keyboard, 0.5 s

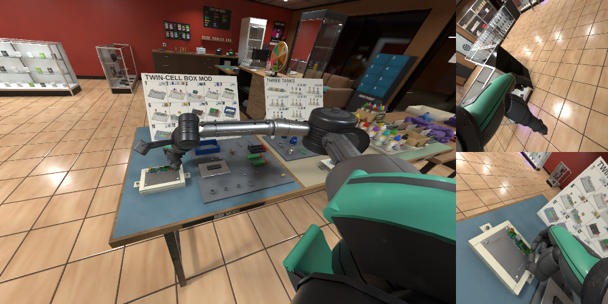R -157 365 397, -3 100 4, -61 -5 79, 0, tips 18 36 106, 19 56 107, 7 44 72, -10 41 65, -21 39 58. L -543 102 -4, 0 100 0, 95 0 -31, 96, tips 15 12 123, 21 -106 124, 4 -106 125, -13 -107 122, -28 -104 102. Base. Head -40 30. Camera 399, 5 59 81, 100 -9 0

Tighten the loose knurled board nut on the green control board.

R> index -1 0 0 middle 0 0 -5 ring -1 0 -4 little 0 1 -3
